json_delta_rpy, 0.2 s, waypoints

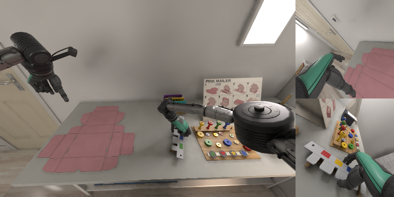R 526 -113 37, 0 1 -100, -15 -99 -1, 54, tips 16 11 124, 24 80 125, 6 80 125, -9 41 57, -21 40 52. L 427 452 327, 1 0 -100, -42 -91 -1, 96, tips 15 12 123, 24 -106 124, 6 -107 125, -10 -40 66, -21 -39 59. Base. Head 9 31. Camera 122 14 568, 80 13 -58, 15 -99 -1

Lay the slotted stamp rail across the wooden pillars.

{"right": {"position": {"x": -0.5, "y": -2.0, "z": 34.6}, "rotation": {"roll": 0.0, "pitch": 0.0, "yaw": 1.5}, "grip": 0.41, "thumb": {"thumb_x": 1.8, "thumb_y": 29.8, "thumb_z": -6.0}, "index": {"index_x": -1.3, "index_y": -16.1, "index_z": -2.2}, "middle": {"middle_x": -0.5, "middle_y": -15.0, "middle_z": -3.4}, "ring": {"ring_x": -1.0, "ring_y": 1.0, "ring_z": -1.0}, "little": {"little_x": 0.3, "little_y": 0.2, "little_z": -0.3}}, "left": {"position": {"x": -0.5, "y": 0.1, "z": 0.2}, "thumb": {"thumb_x": 0.8, "thumb_y": -0.1, "thumb_z": -0.1}, "index": {"index_x": 0.1, "index_y": 0.0, "index_z": 0.1}, "middle": {"middle_x": -0.8, "middle_y": 0.4, "middle_z": -0.1}, "ring": {"ring_x": 0.0, "ring_y": -0.1, "ring_z": 0.2}, "little": {"little_x": 0.3, "little_y": 0.0, "little_z": 0.0}}, "base": {"forward": 0.1, "left": 0.1, "turn_left": 0.0}, "head": {"pan": -0.1, "tilt": 0.0}}
